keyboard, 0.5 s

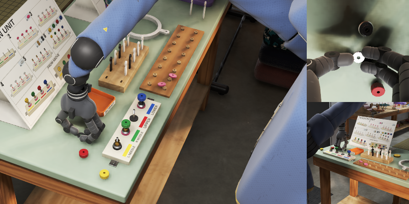R -161 1208 1096, 1 100 1, 93 0 -36, 12, tips 0 -18 158, 15 16 160, -15 16 160. Base. Camera 2071, 4 69 72, 100 -6 0

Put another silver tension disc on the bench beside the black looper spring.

> d1 f1 z20 thumb 0 -11 1 index 0 12 1 middle 0 13 1
